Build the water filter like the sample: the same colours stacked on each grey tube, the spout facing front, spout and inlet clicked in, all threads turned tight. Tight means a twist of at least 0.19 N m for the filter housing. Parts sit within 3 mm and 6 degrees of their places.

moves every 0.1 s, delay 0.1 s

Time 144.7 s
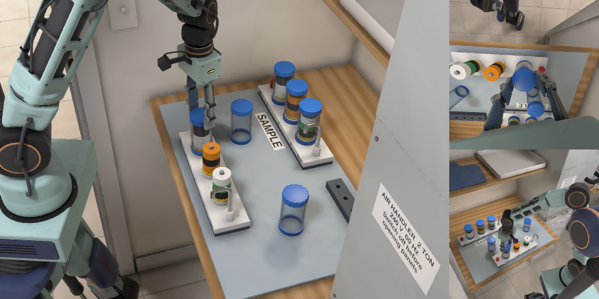C543 R485705506500600500449500586055e452580445

R499501500500556500500e492497508
R499501500501555500500
R499501500501556500500
R499501500501556500500
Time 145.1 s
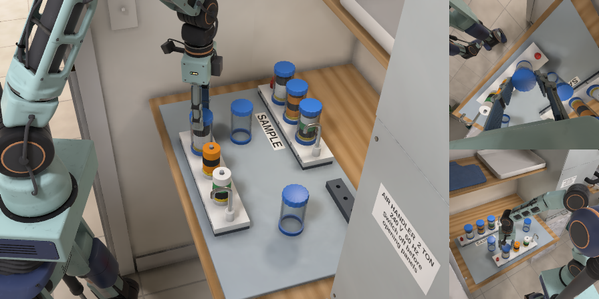C543 R485706506500600500530500595055e448579449

R499501500501555500500
R499501500501555500500
R499501500500555500500
R499501500500556500500
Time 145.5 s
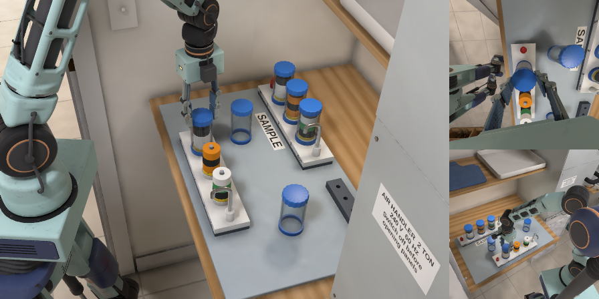C543 R485706506499600500591501542055e444578453

R499501500500556500500
R499501500500555500500
R499501500500551500500
R499501500500532500500
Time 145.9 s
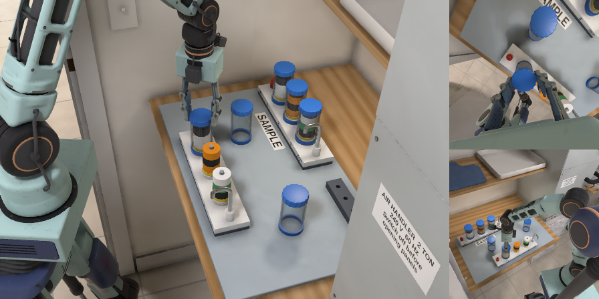C543 R484706506500600500592500461055e440578457

R500501500500512500500
hold
hold
R499501500500500500512
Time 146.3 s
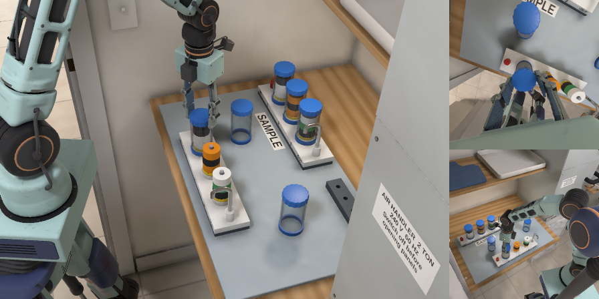C543 R484706506500600500583500444055e439578458

hold
R500500500
hold
R501500500500496500500
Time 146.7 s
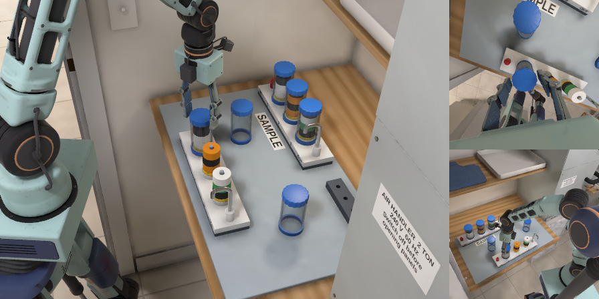C543 R484706506500600500582500443068e439578458

R500500500500476500500
R500500500500456500500
R500500500500447500500
R500500500500445500500
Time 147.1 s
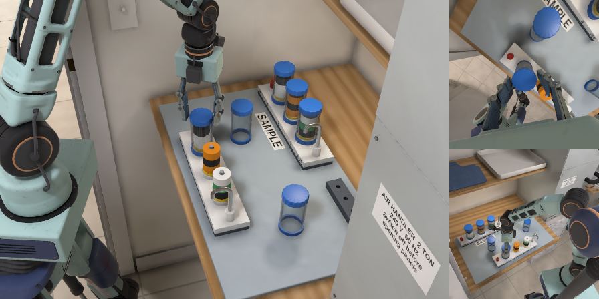C543 R484706506500600500599500485068e440578457

R500500500500445500500
R500500500500445500500
R500500500500445500500
R500500500500445500500
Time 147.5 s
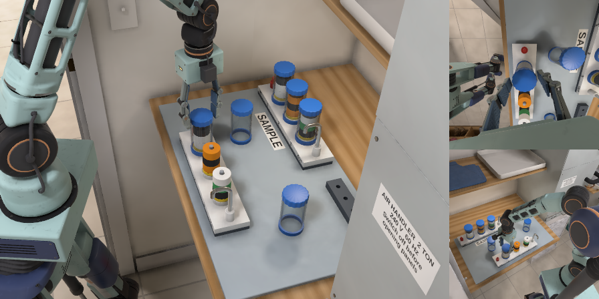C543 R484706506500600500578500562068e443578454

R500500500500445500500
R500500500500445500500e511503489
R500500500500445500500
R500500500500445500500
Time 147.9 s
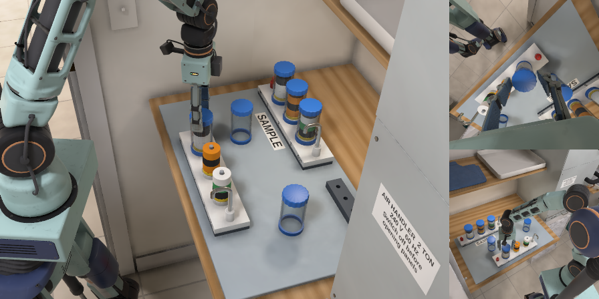C543 R484706506500600500506500600068e447579450

R500500500500445500500
R500500500500445500500
R500500500500446500500
R500501500500445500500e516506488
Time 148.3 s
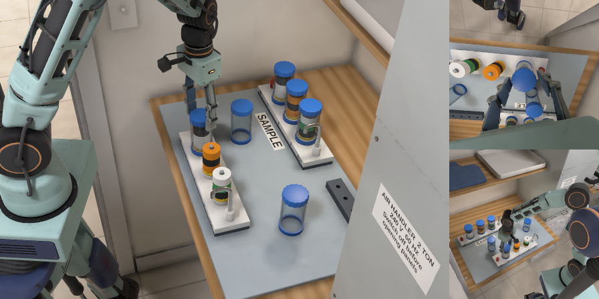C543 R484706506500600500431500572068e451580446

R500501500499444500500
R500500500499446500500
R500500501500445500500
R500500500500445501500
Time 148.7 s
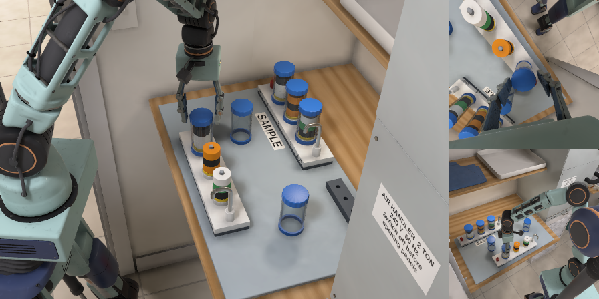C543 R484706506500600500400500498068e458583441

R500500499500445500500
R500500500500445500500e517513485
R500500500500445500500
R501500500500445500500
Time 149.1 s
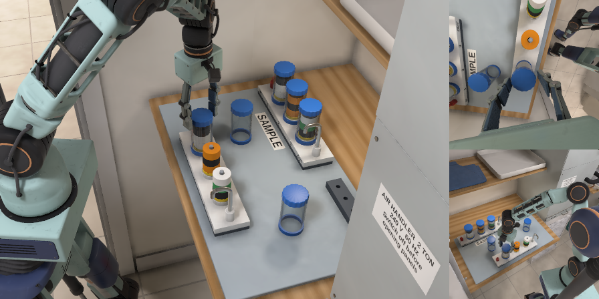C543 R484706506500600500434500425068e464587435

R500500500500445500500
R499501500500445500500
R500501500500445500500e520520487
R500500500500445500500
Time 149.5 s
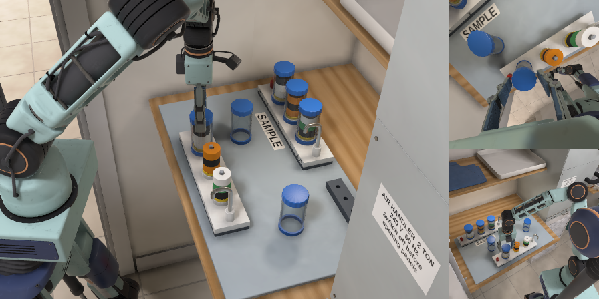C543 R484706506500600500512500401068e472594429

R500500500500445500500
R500500500500450500500
R500500500500469500500
R500500500500489500500
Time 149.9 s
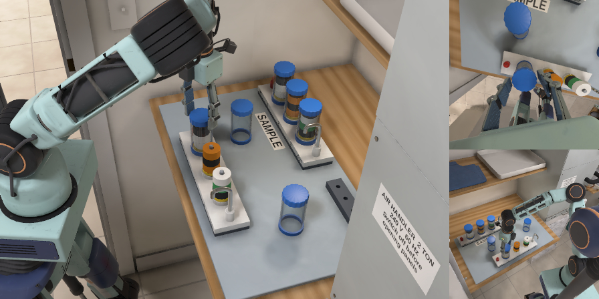C543 R485705506500600501577501436068e479602424

hold
hold
R500501500500500500483
hold
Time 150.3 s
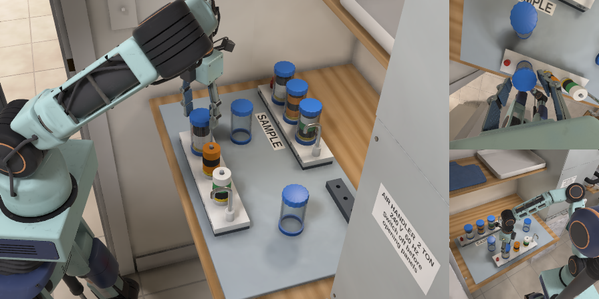C543 R485705506500600501580500439068e480603424

R500500500
hold
hold
hold
R499500500500504500500
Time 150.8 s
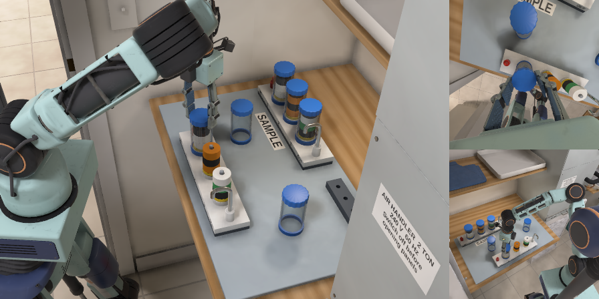C543 R485705506500600501580500440055e480603424

R499500500500524500500
R499500500500544500500e489486508
R499500500500553500500
R499501500500555500500
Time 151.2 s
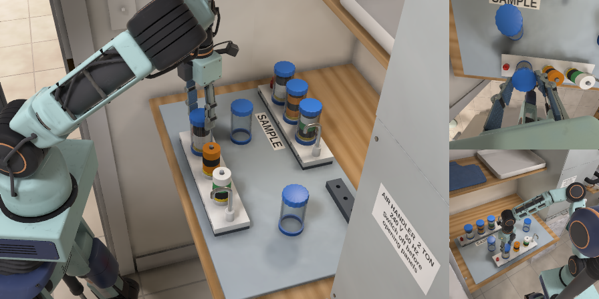C543 R485706506500600501555500416055e477600426

R499501500500555500500
R499501500500556500500
R499501500500555500500
R499501500500555500500e485487512
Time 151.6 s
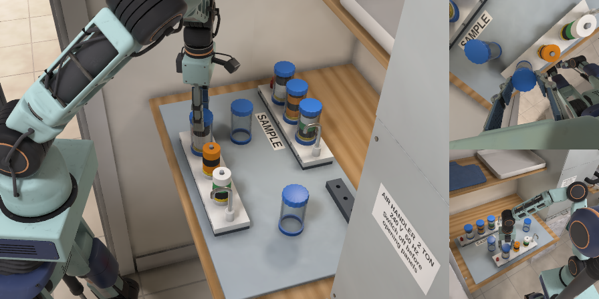C543 R485706506500600500475500403055e470592431

R499501500500555500500
R499501500500555500500
R499501500500554500500
R499501500500555500500
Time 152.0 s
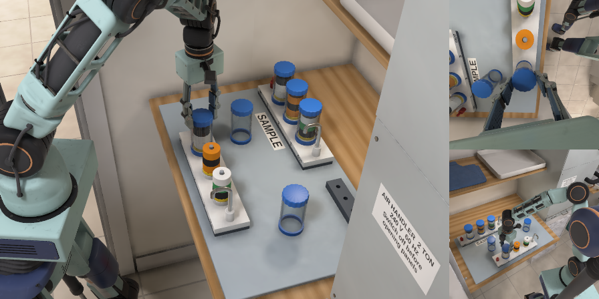C543 R485706506500600500412500452055e463586437

R499501500500556500500
R499501500499556500500
R499501500499554500500
R499501500500555500500
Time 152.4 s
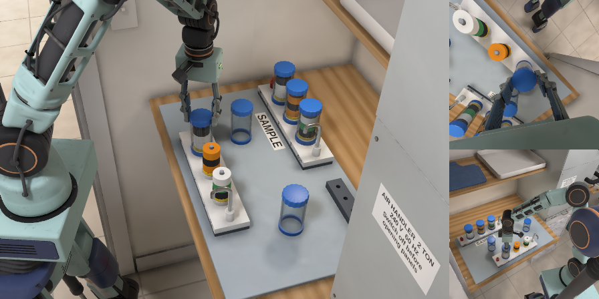C543 R485706506500600500406500533055e456582443

R499501500500556500500
R499501500500555500500e491497509
R499501500500555500500
R499501500500556500500
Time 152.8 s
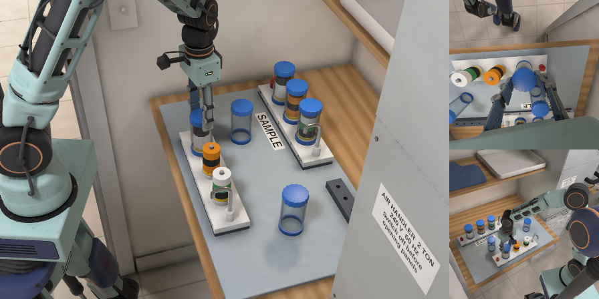C543 R485706506500600500460500592055e451580447

R499501500500555500500
R499501500500554500500
R499501500500554500500
R499501500500555500500
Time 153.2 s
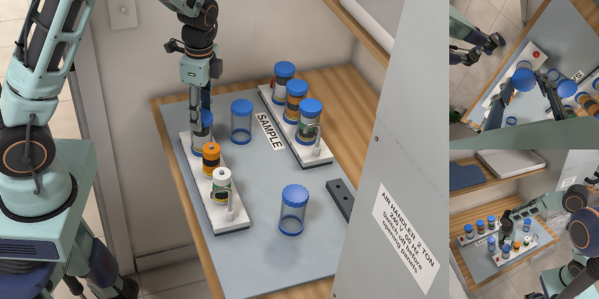C543 R485706506500600500542500591055e446579452

R499501500500555500500
R499501500500555500500
R499501500500555500500
R499501500500554500500
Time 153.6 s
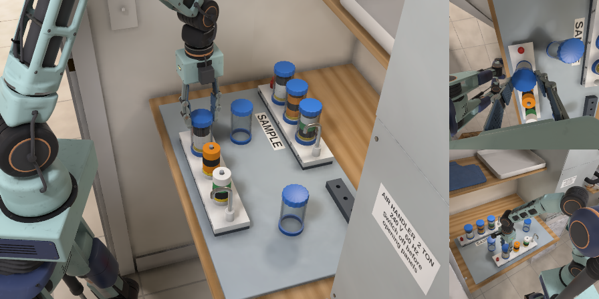C543 R484707506500600500595500531055e442578456

R499501500500548500500
R500501500500541500500
R500501500500530500500
R500501500500521500500
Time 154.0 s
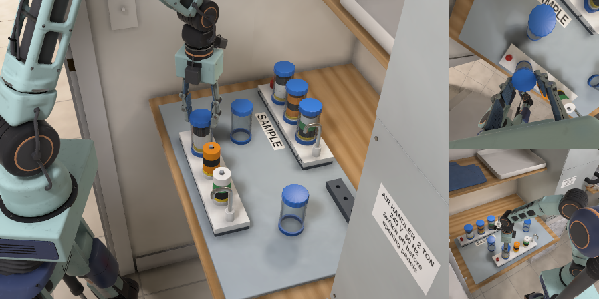C543 R484707506500600500592500460055e439578459

R500501500500512500500
R499501500500505500500
hold
hold
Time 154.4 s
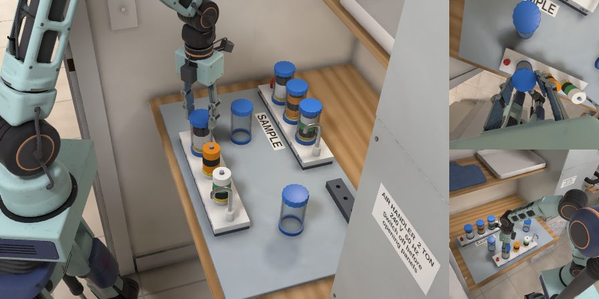C543 R484707506500600500582500443055e438578460

R500500500500501500512
hold
hold
hold
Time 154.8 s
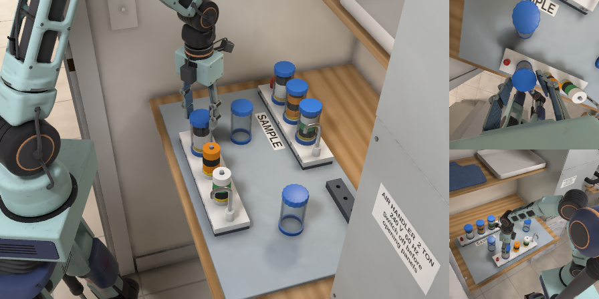C543 R484707506500600500582500443067e438578460

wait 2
R500497500500500500508
R499490500
R501483501500492500500
R504479503500479500500
